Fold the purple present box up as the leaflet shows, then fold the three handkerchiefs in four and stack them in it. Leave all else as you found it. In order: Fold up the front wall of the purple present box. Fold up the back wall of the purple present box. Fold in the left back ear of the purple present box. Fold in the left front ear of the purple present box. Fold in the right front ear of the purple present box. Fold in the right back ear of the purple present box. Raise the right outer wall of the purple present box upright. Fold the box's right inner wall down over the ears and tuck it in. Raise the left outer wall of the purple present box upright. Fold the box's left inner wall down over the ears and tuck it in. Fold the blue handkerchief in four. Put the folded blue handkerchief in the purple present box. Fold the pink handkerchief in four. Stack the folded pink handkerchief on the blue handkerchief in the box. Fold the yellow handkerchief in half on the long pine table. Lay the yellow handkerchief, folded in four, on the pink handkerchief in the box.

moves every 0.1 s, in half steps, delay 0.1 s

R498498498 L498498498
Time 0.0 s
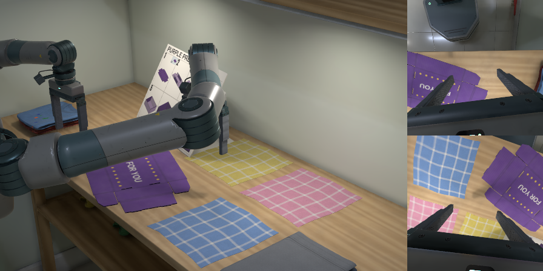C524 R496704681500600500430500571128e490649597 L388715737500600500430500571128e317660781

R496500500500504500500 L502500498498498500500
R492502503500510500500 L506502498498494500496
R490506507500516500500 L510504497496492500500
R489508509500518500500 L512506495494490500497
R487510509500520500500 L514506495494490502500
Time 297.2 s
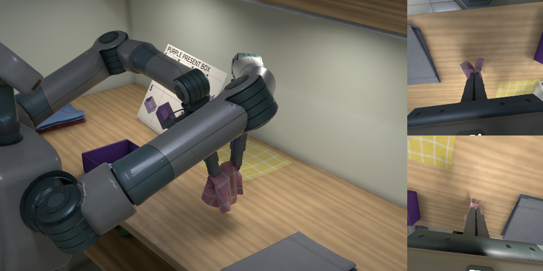C524 R516703648487599490564501423002e518626571 L502703636518597515435500576002e433633691

R412460532498506500500 L408460534
R410472532 L406474534500506502500e432482555
R414482532500506500500 L410482534
R424490527e470484534 L422488529500504502500
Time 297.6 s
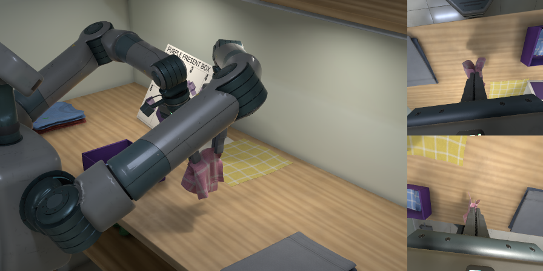C524 R502694654487599489562500422002e512621576 L487695642520597515438501578002e423629699

R435494522 L435492522
R453496517 L453496515500502502500
R469498512500502500500 L467496510
hold
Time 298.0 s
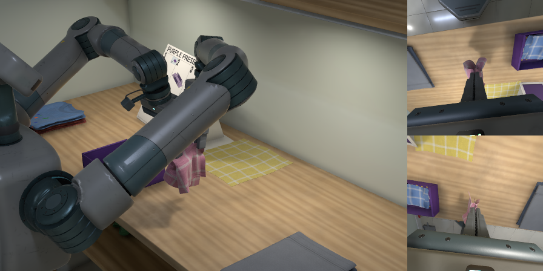C524 R492693658486599490561500421002e508619580 L477693646520597515439501579002e414627706

hold
R498498498
hold
hold
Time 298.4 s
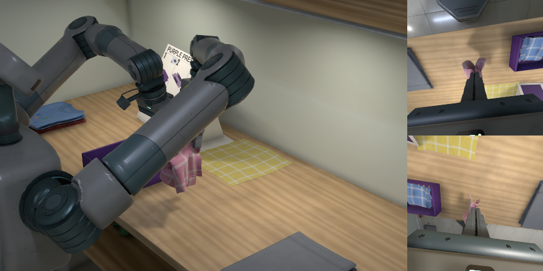C524 R489693659486598489560500420002e507618582 L474693648519597515439500579002e413627707

hold
hold
hold
hold
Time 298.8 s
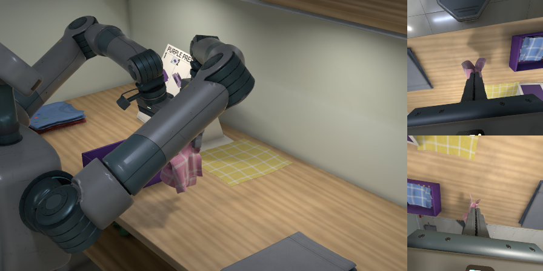C524 R489693659486598489560500420002e507618581 L474693648519597515439500579002e413627707

hold
R498498498502500500510
hold
R498498498
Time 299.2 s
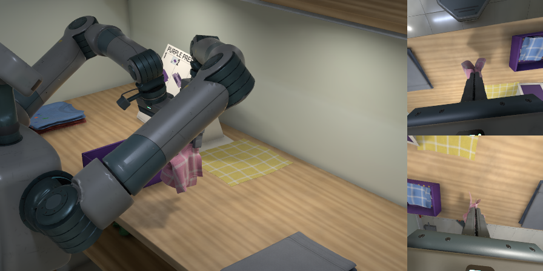C524 R489693659486598490560500420013e507618581 L474693647519597515439500579002e413627707

hold
R498500498500500500514
hold
hold
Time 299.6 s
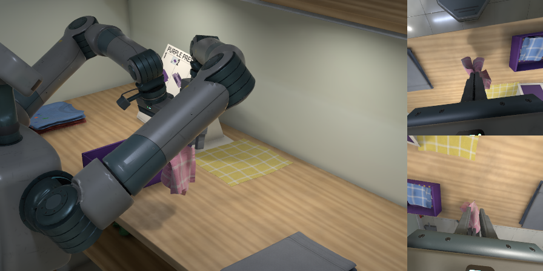C524 R489693659486599490560501420026e507618581 L474693647519597515439500579002e413627707

hold
R500498498500500500514
hold
hold
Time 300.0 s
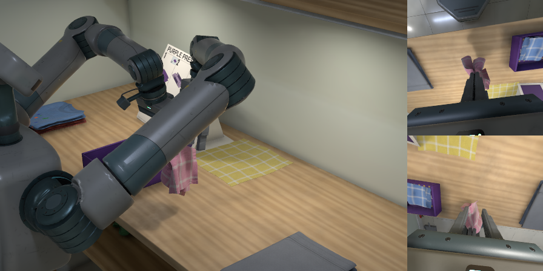C524 R489693659486599490560500420040e507618581 L474693647519597515439500579002e413627707

hold
R498498498500500500506
hold
hold
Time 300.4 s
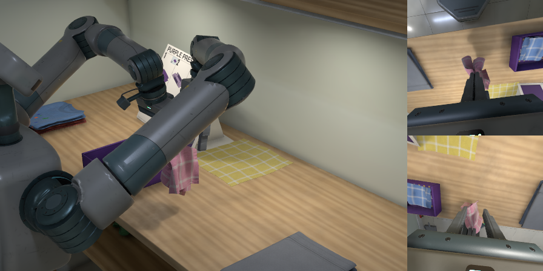C524 R489693659486599490560500420046e507618581 L474693647519597515439500579002e413627707

hold
hold
hold
hold
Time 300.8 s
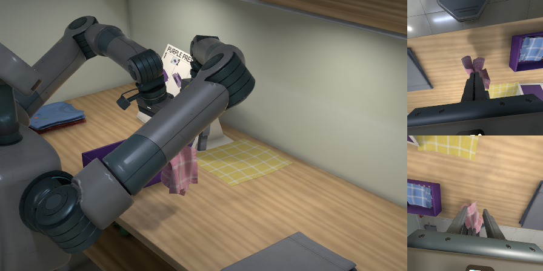C524 R489693659486599490560500420046e507618581 L474693647519597515439500579002e413627707

hold
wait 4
R504496498506496502500
R508494495512490501500
R514494493516486503500
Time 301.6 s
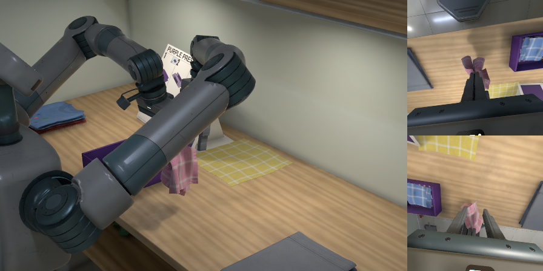C524 R489693659486599491561501421046e507618581 L474693648519597515439500579002e413627707

R514494493518484505500
R516492493518482505500
R516492493520482505500
R518492493520480505500
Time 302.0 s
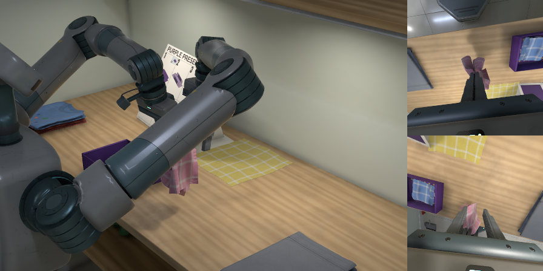C524 R492692658484599499568510427046e512619575 L474693647519597515439500579002e413627707

R518492493520480505500
R520490493522478505500
R519490491522478505500 L498496498
R521490491524478506500 L498490498
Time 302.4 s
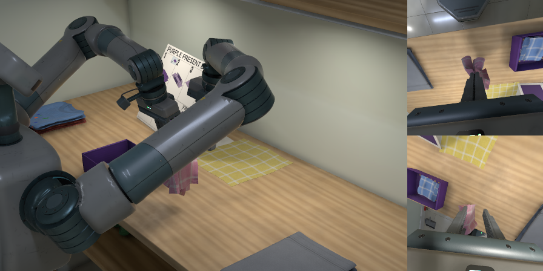C524 R495691657481598509575520437046e516622568 L474693647519597515439500579002e413627707

R523490490524476506500 L498484498500502500500
R525490488526476506500 L498480500500506500500
R525488488528474506500 L498478500500508500500
R525488488530474506500 L498476500500512500500
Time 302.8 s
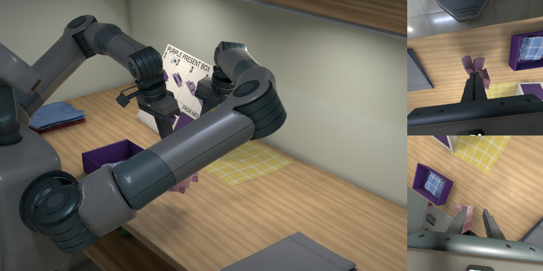C524 R498690656477596518581529449046e522626559 L474692647519597514440500580002e412626707

R525486488530472506500 L498474498500514500500
R527484488531470508500 L498470498500516500500
R527484486533468508500 L498468498500516500500
R527484486533468508500 L498464500500516500500
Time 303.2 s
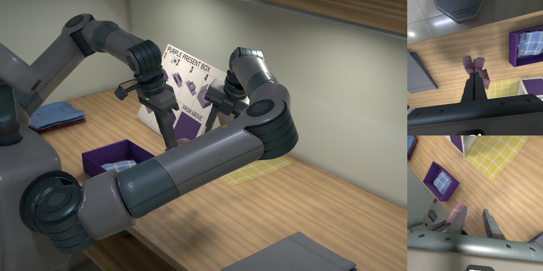C524 R503688654469590530586540470046e527633550 L474687647520597513447500585002e411626707

R525482484535468508500 L498460500500518500500
R523482484535468508500 L498456500500520500500e486488503
R521480485537466508500 L498454500500522500500
R519480483537466508500 L498452500500522498500
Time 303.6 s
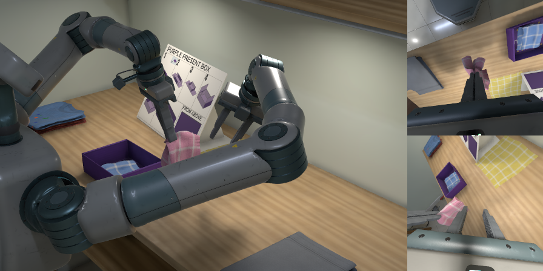C524 R507685652459582540588547494046e531642541 L474681647521597511455500589002e409624707

R517480483537466510503 L498448500500524498500
R513478483537466510500 L498446500500524500500
R511478483537464510500 L498444500500526500500
R507478482537464508500 L498444500500526500500
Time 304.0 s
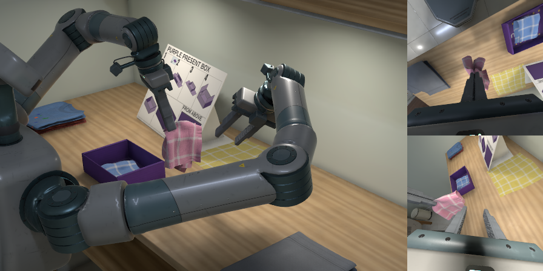C524 R510682649447571547584550520049e534652536 L474673647523597508467500594002e407622708

R505478480537466508500 L496444500500528500500
R501476480537466508500e506546500 L496444500500528500500
R497476482535466508500e502542502 L496446500502528500500
R495476482535466508500 L496446498502526500500e494488496
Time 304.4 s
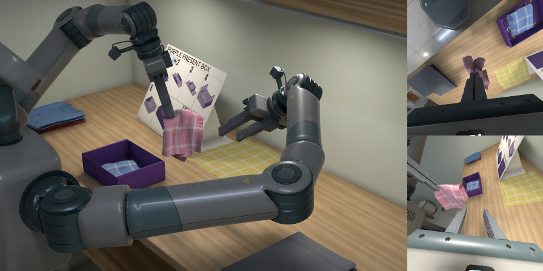C524 R512679646435559548576547545049e535660534 L474665648524597504482500598002e405621708

R493478482535468508500 L498450500500526500500e496490494
R493478482533468508500 L498450498500526500500
R491478483533470508500 L498454500500524500500
R489480485531470508500 L496458500500524500500
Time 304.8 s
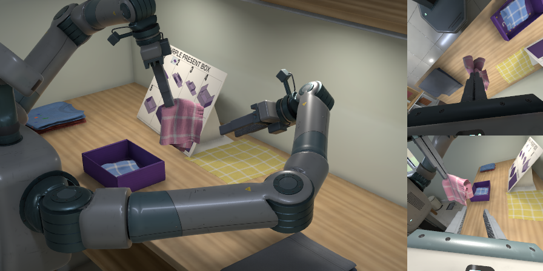C524 R511676643424547546564539566049e535666534 L474657647524597501496500600002e404618707

R487480485529472508500 L496460500500522500500
R489482485526474506500 L496462500500520500500
R487480485526474506500 L498466500500518500500
R489482487526476506500 L498470500500518498500
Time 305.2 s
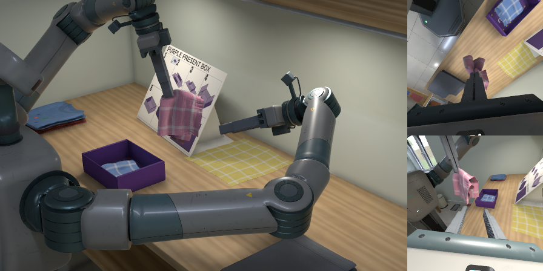C524 R510673641417538541553531579049e535671538 L474651648524597498507500600002e404617706

R487482487524476506500 L498472500500518498500
R489486489522478507500 L496476500500516500500
R487486489522478505500 L496476500500514500500
R489486491522478505500 L496480498500512500500
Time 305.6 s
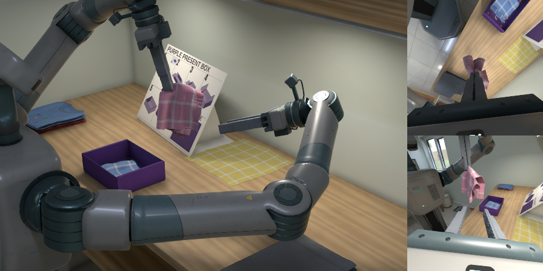C524 R508670639410529533540520590049e535675541 L474647648524597496517500598002e405617706

R489486491520480505500 L498484498500510500500
R489488491520480505500
R489488491518482505500 L498494500500504500500
R491488491518482505500
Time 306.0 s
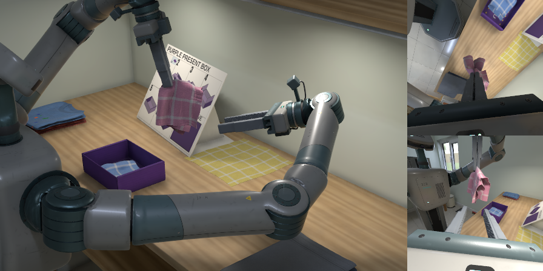C524 R507669637406523526529510595049e534677546 L474644648523597494522500597002e405617705

R491490493516484503500
R494492494512488503500
hold
hold
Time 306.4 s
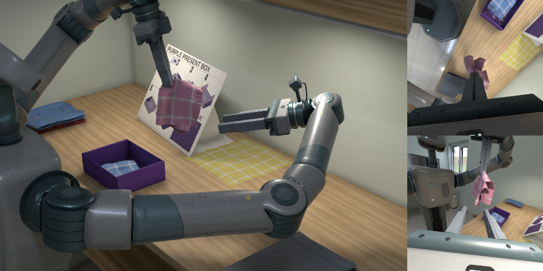C524 R506667636404519520521502598049e533679550 L474644648523597494523500597002e405617705

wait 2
R496498500
hold
R494498502
hold
R494498500
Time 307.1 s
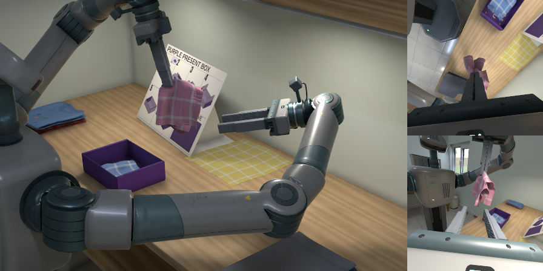C524 R506667636404519520520502598049e533679551 L474644648523597494523500597002e405617705

hold
hold
hold
R488498501500500498495
R476498502500500498492
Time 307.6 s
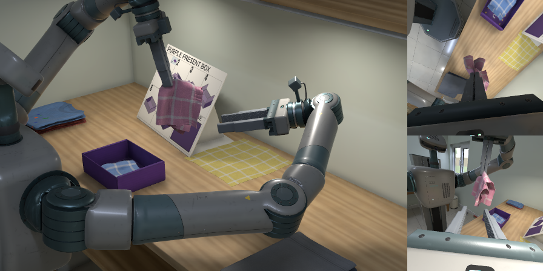C524 R506667637404519520520502598046e533679551 L474644648523597494523500597002e405617705

R460498503500500498492
R450500503500500500493
R442500504
R438502506
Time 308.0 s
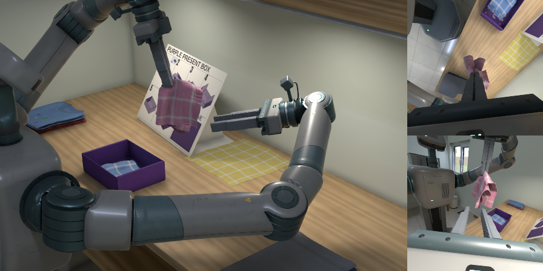C524 R500667637404520520520502598034e533680549 L474644648523597494523500597002e405617705

R438504506
R442504506e500510494
R450504505e500506498
R458504505
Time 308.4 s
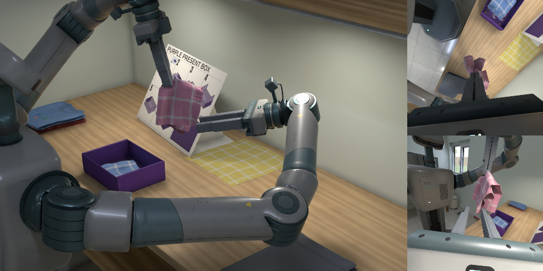C524 R492668638404519520520502598034e534683548 L474644648523597494523500597002e405617705

R468504504
R478502503
hold
hold
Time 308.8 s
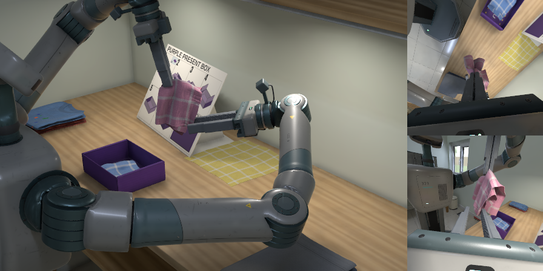C524 R487669639404519520520502598034e534683547 L474644648523597494523500597002e405617705

R496498500
R496498500500500500496
hold
hold
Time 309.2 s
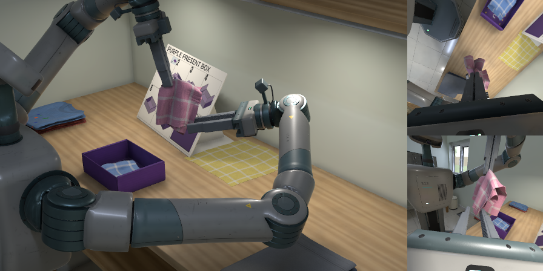C524 R486669639404519520520502598030e534683547 L474644648523597494523500597002e405617705

hold
R498498500500500500492
R498498502
R498498506500500500492
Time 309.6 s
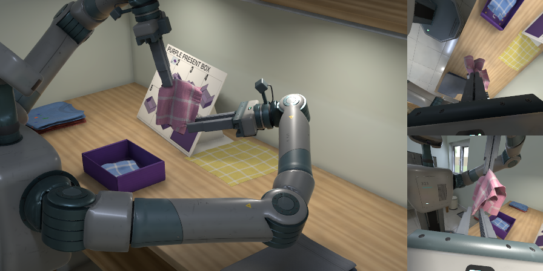C524 R486669639404519520520502598022e533683547 L474644648523597494523500597002e405617705

R499500510
R501500510500500500494
R501500508
R500498504500500500497
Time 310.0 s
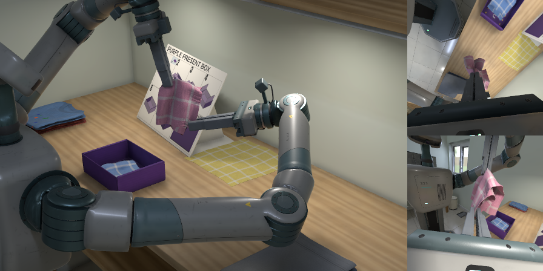C524 R486669641404519520520502598007e533683549 L474644648523597494523500597002e405617705

hold
R496498500500500498497
R496498500
hold
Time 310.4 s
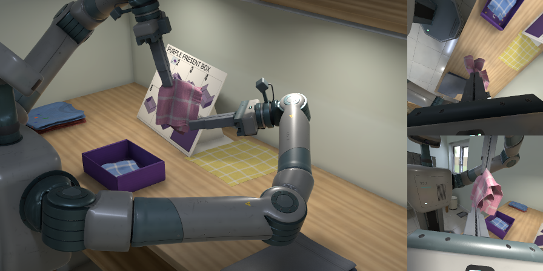C524 R487669641404519520520502598002e533683549 L474644648523597494523500597002e405617705

hold
R498498500
hold
hold
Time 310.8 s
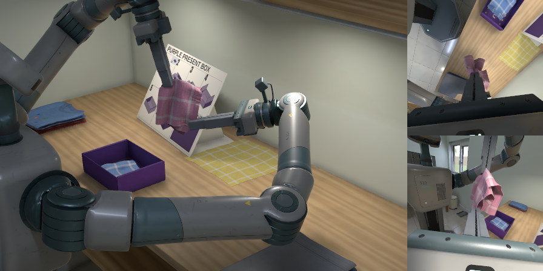C524 R487669641404520520520502598002e533683549 L474644648523597494523500597002e405617705

hold
hold
R498498498
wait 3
R501490492500504496500
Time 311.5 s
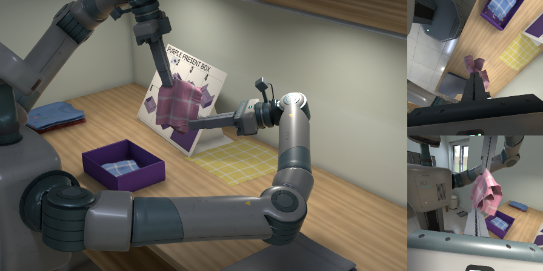C524 R487669641404520520520502598002e533683549 L474644648523597494523500597002e405617705

R505482488497506492500
R509474481497510488500
R511470479495512486500
R510468477495512486500
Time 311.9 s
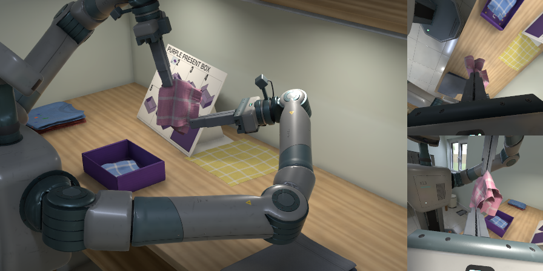C524 R488667640405523522523502597002e534681547 L474644648523597494523500597002e405617705

R510464477493514484500
R512462475493514482500
R512458473493516480500
R514458473491518479500
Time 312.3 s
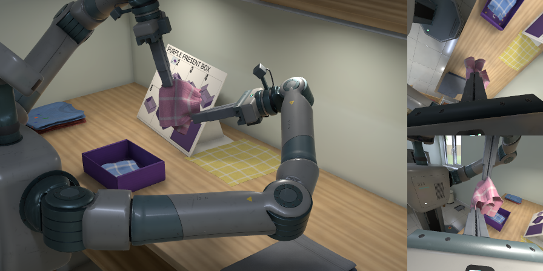C524 R490662636409531528530503595002e535674541 L474644648523597494523500597002e405617705

R514456471490520477500 L496498500500500500510
R516454473490522475500e497426454
R514452473490524473500e495424456 L498498500500500500518
R512452477488524471500
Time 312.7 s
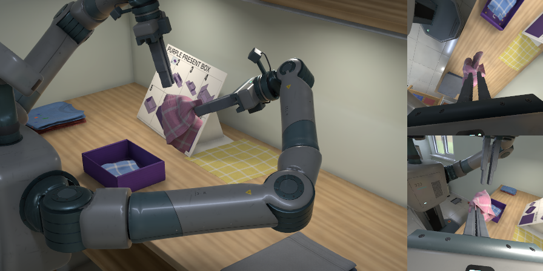C524 R492656632417543535540503592002e535664534 L474644648523597494523500597012e405617705

R509452479488526469500 L498498498
R505458486484526469500 L494502502496494502500
R501460490480524469500 L492504507492490505500
R499462492478524471500 L489504511488484507500
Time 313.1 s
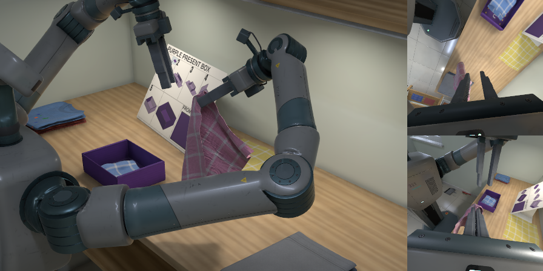C524 R494649629431559542553502585002e534652528 L474644647523597494522501597030e405617705

R497464492476522474500 L489504511485482509504
R497466492476522474500 L489504511485482509500
R497468492476522476500 L489504511483482511503
R497470492476520476500 L487506511483480511500e489512515
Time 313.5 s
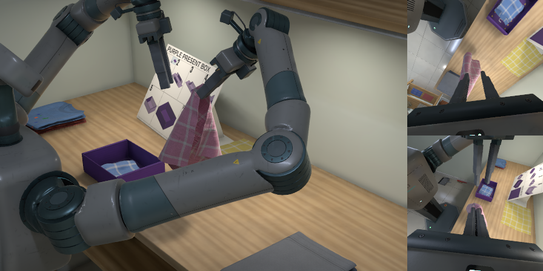C524 R495643627446573541563503577002e531639528 L473645649519597489513509599034e404619707

R497474492478520477500 L487506513483478511503
R498478494481518479500 L487506513483478511500
R498480496483516481500 L487506515483478511504
R500482496483514483500 L487508515481476513500
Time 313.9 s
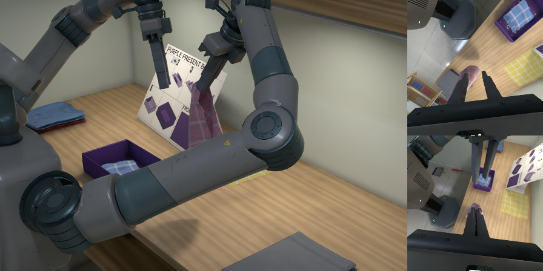C524 R495639626460584537572504570002e527629531 L471646651515597482501518598040e402620709

R500484498485514483500 L487510515479476513503
R498488496485512485500 L485510517479474513500
R498490496487512487500 L483510517477474514504
R496490498489510489500e481466515 L483512517477472516500
